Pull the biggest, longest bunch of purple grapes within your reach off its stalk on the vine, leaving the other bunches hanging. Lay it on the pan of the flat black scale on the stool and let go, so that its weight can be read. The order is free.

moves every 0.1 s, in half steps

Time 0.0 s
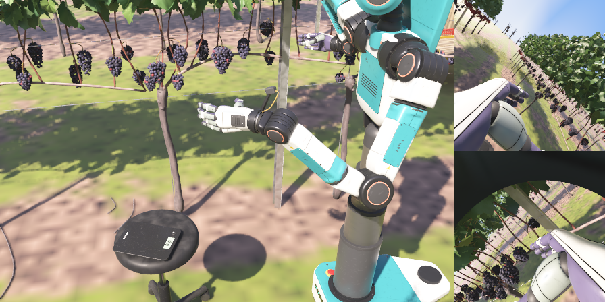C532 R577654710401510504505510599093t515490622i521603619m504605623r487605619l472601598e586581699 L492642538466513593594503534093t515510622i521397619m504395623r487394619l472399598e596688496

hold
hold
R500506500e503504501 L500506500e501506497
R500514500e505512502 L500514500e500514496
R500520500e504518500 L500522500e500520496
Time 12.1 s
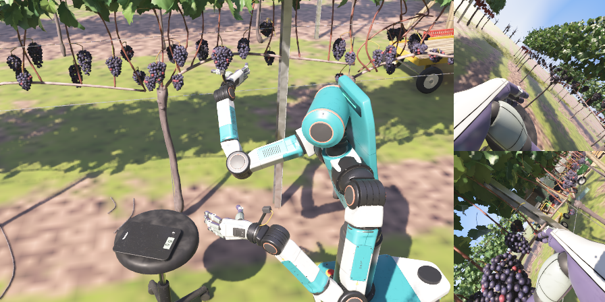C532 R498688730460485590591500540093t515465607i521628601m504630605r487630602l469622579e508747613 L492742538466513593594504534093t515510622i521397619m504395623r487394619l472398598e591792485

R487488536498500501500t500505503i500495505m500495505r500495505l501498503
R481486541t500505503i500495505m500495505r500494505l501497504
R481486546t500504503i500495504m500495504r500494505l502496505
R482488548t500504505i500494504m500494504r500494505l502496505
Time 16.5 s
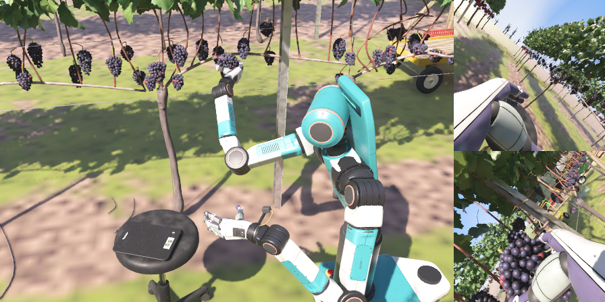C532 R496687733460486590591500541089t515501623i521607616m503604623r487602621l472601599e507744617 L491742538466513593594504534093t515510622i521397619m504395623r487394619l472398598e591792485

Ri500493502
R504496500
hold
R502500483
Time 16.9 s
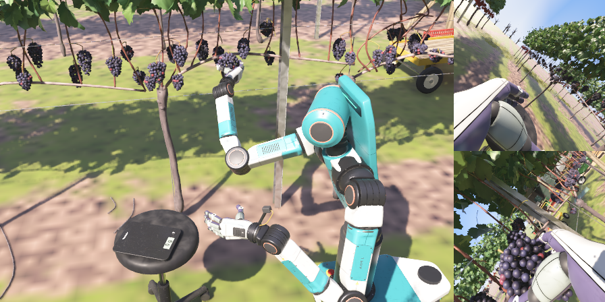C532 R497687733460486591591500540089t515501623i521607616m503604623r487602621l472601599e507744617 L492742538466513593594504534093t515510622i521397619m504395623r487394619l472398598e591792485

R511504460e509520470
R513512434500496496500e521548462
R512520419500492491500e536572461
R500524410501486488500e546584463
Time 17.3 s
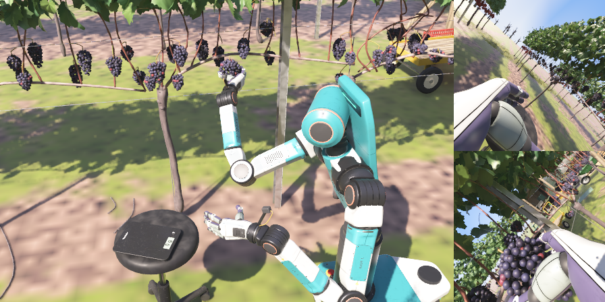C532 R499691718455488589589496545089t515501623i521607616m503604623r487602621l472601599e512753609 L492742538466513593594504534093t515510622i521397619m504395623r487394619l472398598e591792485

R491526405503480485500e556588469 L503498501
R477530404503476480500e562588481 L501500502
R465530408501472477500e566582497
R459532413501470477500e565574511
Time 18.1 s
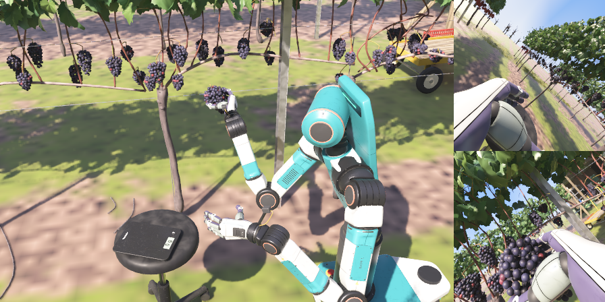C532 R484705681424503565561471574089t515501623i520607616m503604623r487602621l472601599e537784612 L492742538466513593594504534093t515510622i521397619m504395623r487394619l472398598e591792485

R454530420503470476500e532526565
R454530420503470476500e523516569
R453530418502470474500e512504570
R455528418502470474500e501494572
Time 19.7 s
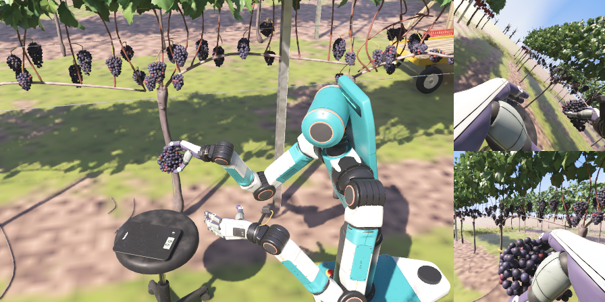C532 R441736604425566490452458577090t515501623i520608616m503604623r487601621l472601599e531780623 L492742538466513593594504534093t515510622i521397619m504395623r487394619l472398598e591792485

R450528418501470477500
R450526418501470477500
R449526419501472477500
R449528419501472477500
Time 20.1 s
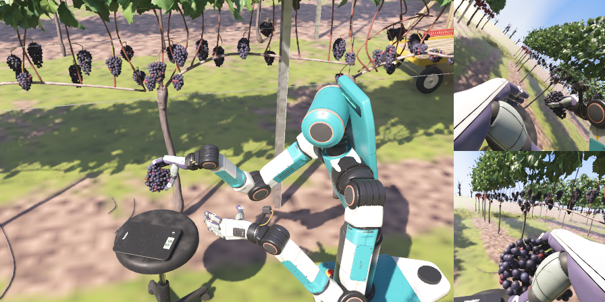C532 R432743587440577478432466565090t515501623i520608616m503604623r487601620l472601599e525774616 L492742538466513593594504534093t515510622i521397619m504395623r487394619l472398598e591792485

R449532419501470477500e479466446
R449538420502470478500e490470420
R452544421502472478500e495468408
R454558425501474479500e499468420
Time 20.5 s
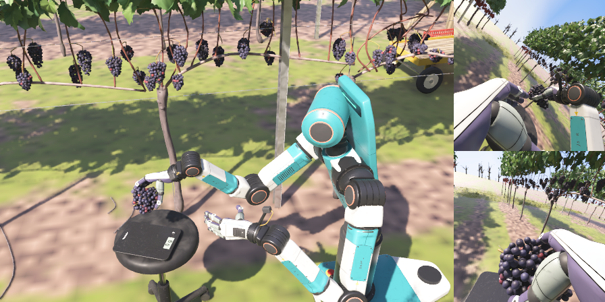C532 R420754567463587467413480546090t515501623i520608616m504604623r487601620l472601599e522767600 L492742538466513593594503534093t515510622i521397619m504395623r487394619l472398598e591792485

R459570434501478484500t500525498i501495501r500498501e499468437 L500498500
R471572449501484488500e502480461
R484566470501490493500e505496479
R491556487
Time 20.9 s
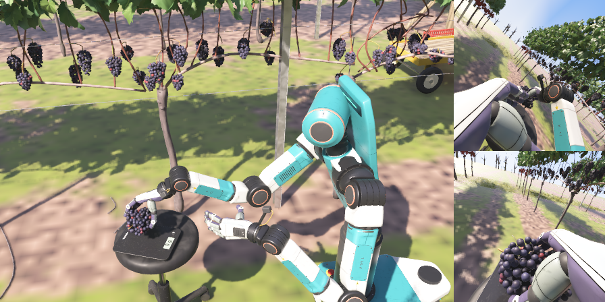C532 R415770558475590465407488536089t515502623i521608615m504605623r487601621l472601599e523763591 L492743538466513593594503533093t515510622i521397619m504395623r487394619l472398598e591792485

R495542496500498500500i500495502m500489501r500497501
R499520498
R502506499500500500500 L503498501
hold
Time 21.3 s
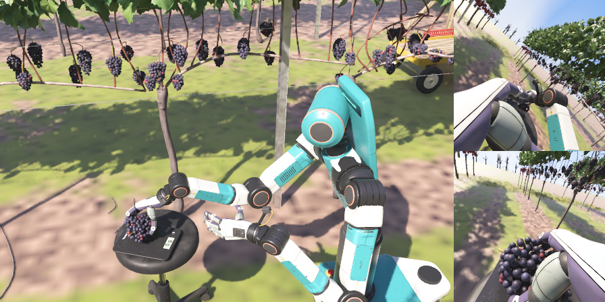C532 R415775557475590464407488535089t515502623i521608615m504604623r487601621l472601599e523764591 L492742538466513593594504534093t515510622i521397619m504395623r487394619l472398598e591792485

hold
R502494504
hold
R502498504 L501498502
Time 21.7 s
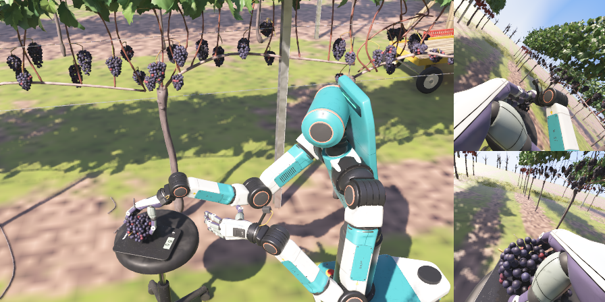C532 R415775557475590464407488535089t515502623i521608615m504604623r487601621l472601599e523764591 L492742538466513593594504534093t515510622i521397619m504395623r487394619l472398598e591792485

R502502504
R502506504
R501506502
R503506501
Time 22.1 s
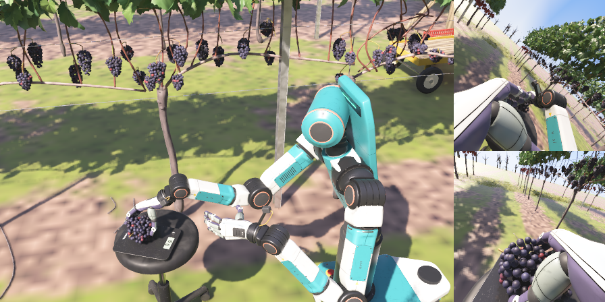C532 R415777557475590464407488535089t515502623i521608615m504604623r487601621l472601599e524765592 L492742538466513593594504534093t515510622i521397619m504395623r487394619l472398598e591792485

R504506503
R502506504
R502506504
R503506501
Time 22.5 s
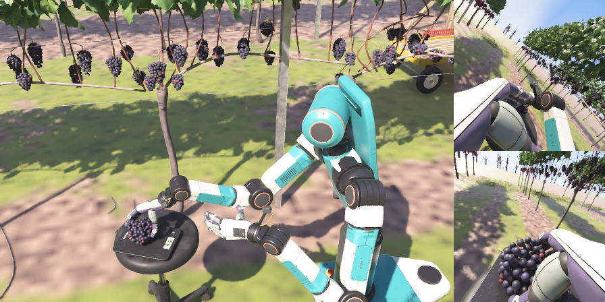C532 R416779557475590464407488535089t515502623i521608615m504604623r487601621l472601599e525766592 L492742538466513593594504534093t515510622i521397619m504395623r487394619l472398598e591792485

R503508501 L500500500
R502506504t499525499r501497501 L501498502
R500506504
R499506503
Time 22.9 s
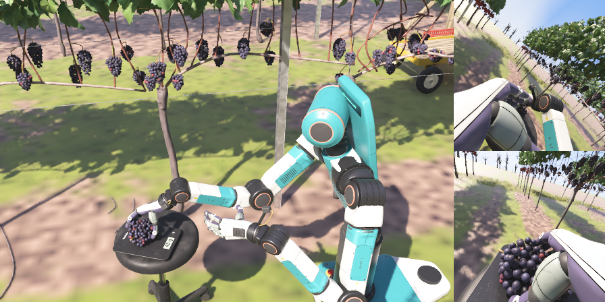C532 R415782558475590464407488535089t514501623i520608615m504604623r487601621l472601599e525767592 L492742538466513593594504534093t515510622i521397619m504395623r487394619l472398598e591792485

R502506499
R502510499
R500498500
R502498499
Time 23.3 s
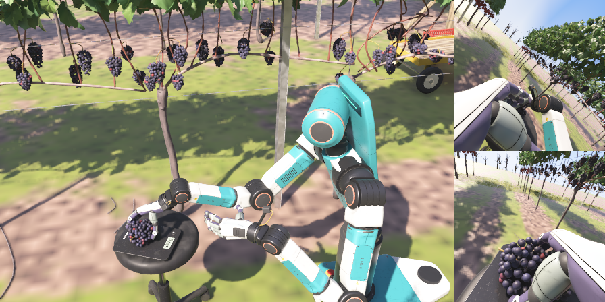C532 R415782558475590464407488535089t515502623i520608615m504604623r487601621l472601599e525768592 L492742538466513593594504534093t515510622i521397619m504395623r487394619l472398598e591792485

hold
L501498502
hold
hold
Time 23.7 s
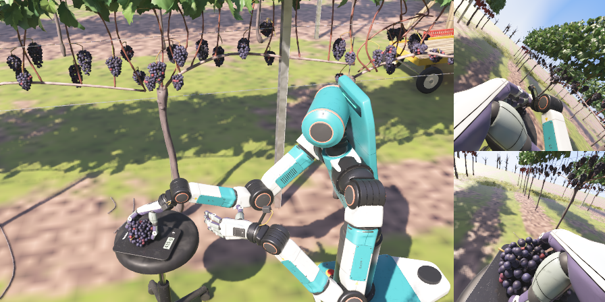C532 R415782558475590464407488535089t515502623i520608615m504604623r487602621l472601599e525768592 L492742538466513593594504534093t515510622i521397619m504395623r487394619l472398598e591792485

Rt500523499i501496502r501496501
Rt500511500i501498501m500495501r500498501
R502498499t499500500i500499500m500501500r500501500
Rt499499500i500500499 L500498500
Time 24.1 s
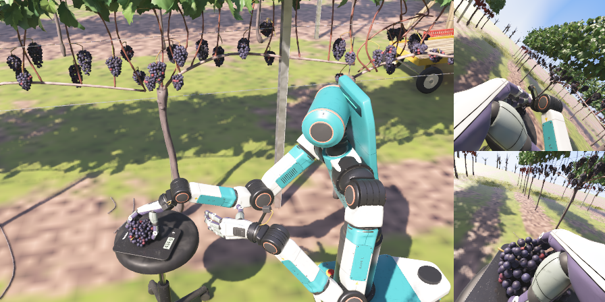C532 R416782558475590464407488535092t515499623i521608615m504606623r487603621l472601599e526768593 L492742538466513593594504533093t515510622i521397619m504395623r487394619l472398598e591792485

Ri500501499m500501500r500501499l500501499 L499498498
Rt500501500
Rt500501501i500502499m500501500r500503499l500502499
Rt500496500i500507496m500506497r501501498l500504497
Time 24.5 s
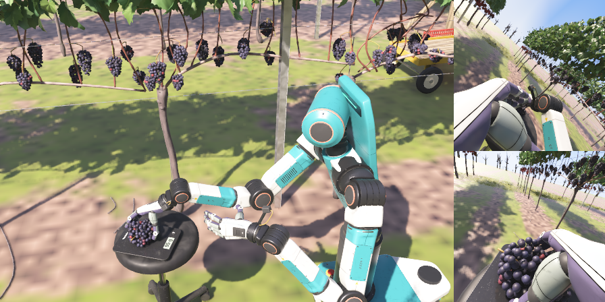C532 R415782558475590464407488535093t514497623i521610614m504607622r487605620l472602598e525767592 L492742538466513593594504534093t515510622i521397619m504395623r487394619l472398598e591792485

Rt501486496i500512492m499509494r501510494l500509493
Rt501480492i500511493m500509494r500510493
R502498504t500485493i501506496m500505496r500508495l500505496
Rt499494496i501501500m500501499r500504498l500502498
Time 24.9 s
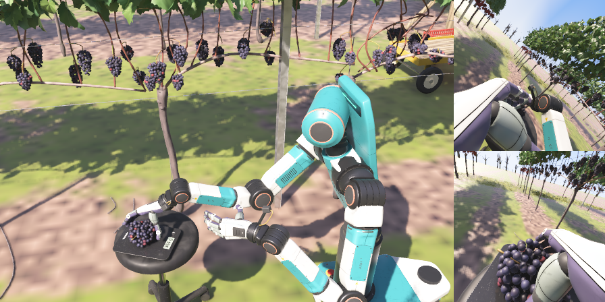C532 R416782558475590464407488535093t515479617i521622607m504616616r488614613l472610592e525767592 L492742538466513593594504534093t515510622i521397619m504395623r487394619l472398598e591792485

Rt500500499i500499501l500501499
Ri500498501
Ri500498502
Ri500497502
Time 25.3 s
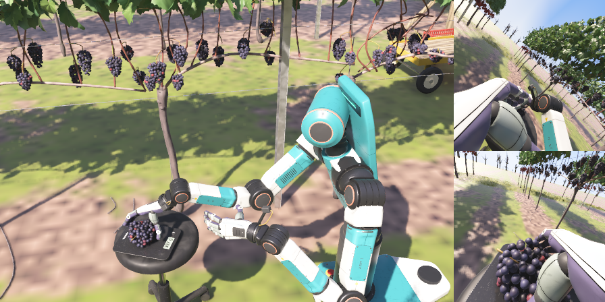C532 R415782558475590464407488535093t515479616i521620608m504616616r488616613l471611591e525767592 L492742538466513593594504534093t515510622i521397619m504395623r487394619l472398598e591792485

Ri500497502
R500498500i500497502
Ri500497502 L500500500
R501498502i500497502 L500500500
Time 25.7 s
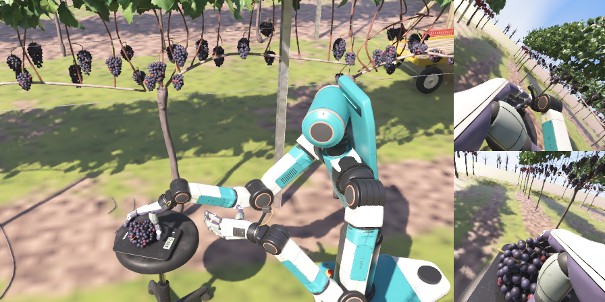C532 R416782558475590464407488535093t515479616i521616611m504616616r488616613l471611591e525767592 L492742538466513593594504534093t515510622i521397619m504395623r487394619l472398598e591792485

Ri500498502
R502492504 L501498502
R503482505i500499501
R506468508
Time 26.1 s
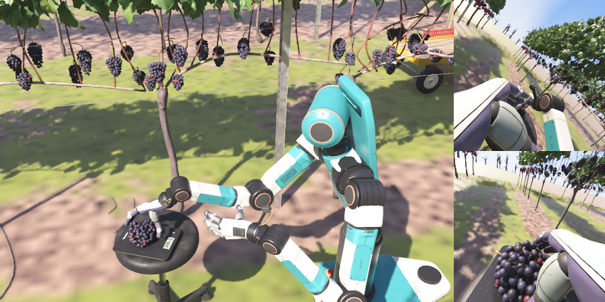C532 R416780559475590464407488535093t515480617i521614613m504616616r488616613l471611591e525767592 L492742538466513593594504534093t515510622i521397619m504395623r487394619l472398598e591792485

R509456509
R511440512e495488491
R512428514e492484489
R515420515e486478491
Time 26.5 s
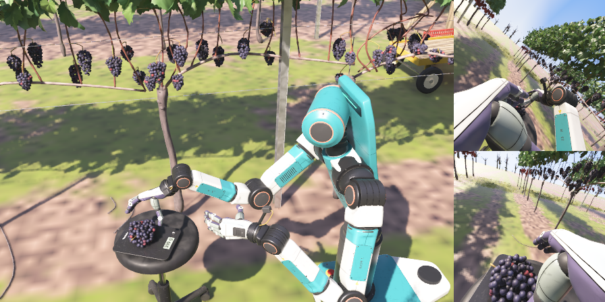C532 R418766561475590464407488535093t515480616i521614613m504616616r488616613l471611591e524765591 L492742538466513593594504534093t515510622i521397619m504395623r487394619l472398598e591792485

R513416516e483474493
R512416514e481470494
R511426512
R511438512
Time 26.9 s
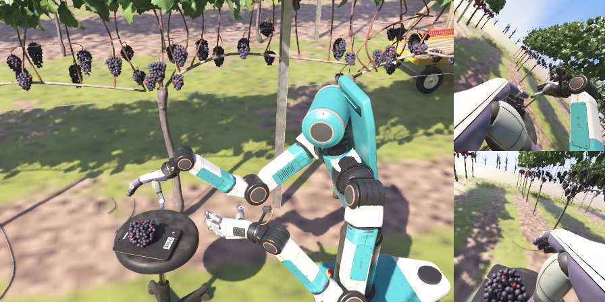C532 R421749565474590464407488535093t515480616i521614613m504616616r488616613l471611591e521760590 L492742539466513593594504533093t515510622i521397619m504395623r487394619l472398598e591792485

R506452508
R502470504
R500486500
hold
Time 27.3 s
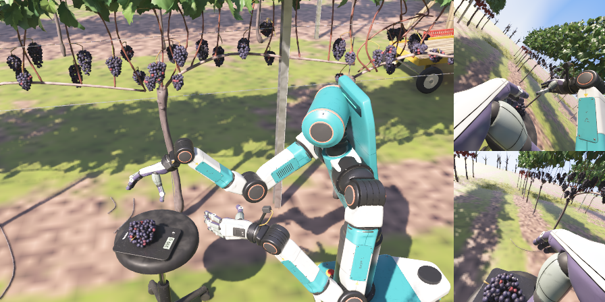C532 R421744566475590464407488535093t515480616i521614613m504616616r488616613l471611591e519756590 L492742538466513593594504534093t515510622i521397619m504395623r487394619l472398598e591792485

hold
hold
R503498501
R502498504
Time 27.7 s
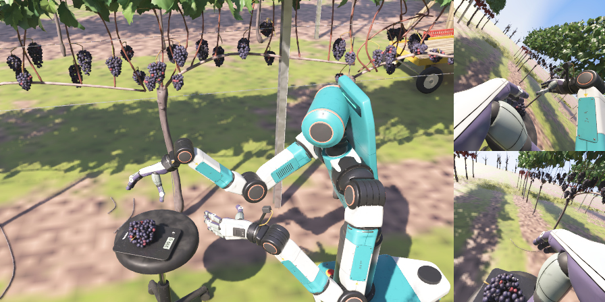C532 R421744565475590464407488535093t515480616i521614613m504616616r488616613l471611591e519756590 L492742538466513593594504534093t515510622i521397619m504395623r487394619l472398598e591792485

hold
hold
R502498499
L501498502
